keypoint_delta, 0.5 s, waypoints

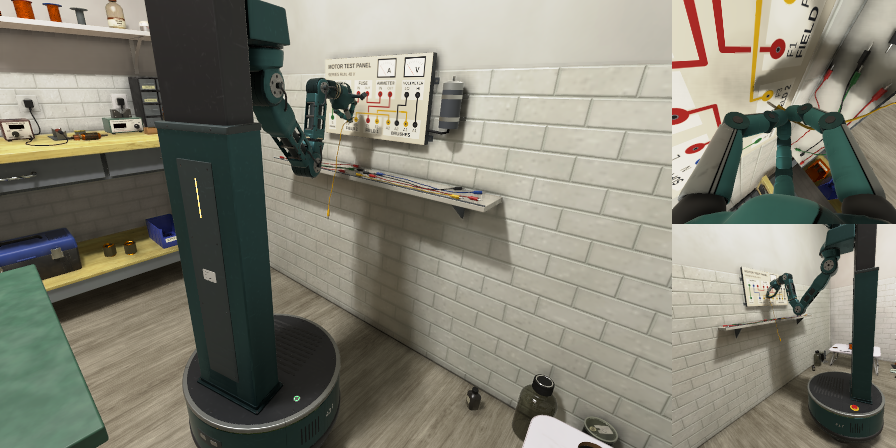R 56 114 1468, 31 68 67, -67 65 -35, 1, tips 0 -4 148, 9 5 152, -10 6 151. Base. Camera 1133, 0 37 93, 100 -1 0

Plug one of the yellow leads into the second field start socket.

R500500500496503498502497501t500499500i489493493m511494493 B500500500
